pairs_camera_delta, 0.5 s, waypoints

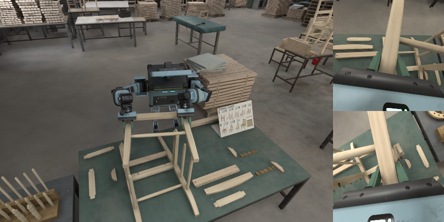R -246 125 1188, 4 98 19, -99 5 -10, 38. L 132 106 1223, 6 99 -9, -99 5 -10, 38. Base. Camera 1917, 1 -79 -61

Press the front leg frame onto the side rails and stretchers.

R: position x=+1 y=-3 z=-1 rotation rx=-0.2 ry=+0.9 rz=-0.4 grip=-10 | L: position x=+1 y=-2 z=+0 rotation rx=+0.1 ry=+1.0 rz=-0.6 grip=-10 | base forward=+40 left=-78 turn_left=+5.9
